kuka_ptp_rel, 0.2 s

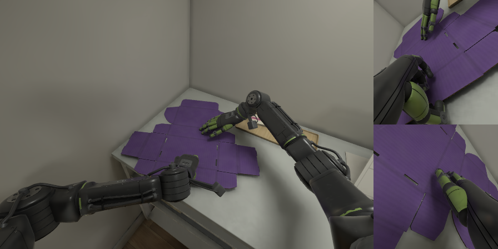R joints 45 37 -29 60 73 -78 -63, 562 -322 -5, -1 -9 -100, 46 89 -8, 30, tips 55 104 75, 26 142 98, 2 156 99, -18 145 97, -40 123 85. L joints 60 8 -91 105 18 -77 72, 402 -121 18, 11 -6 -99, -87 47 -13, 30, tips 15 -16 107, 16 -78 108, 6 -43 75, -10 -40 66, -21 -39 59. Torso joints 378. Base. Head -15 44. Camera 98 -21 572, 70 -19 -69, -26 -96 0

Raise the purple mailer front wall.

R: GRIP(15.5)
L: PTP_REL {A1 1.11, A2 -0.24, A3 1.40, A4 0.47, A5 1.51, A6 -0.87, A7 -0.89}
L: GRIP(26.4)
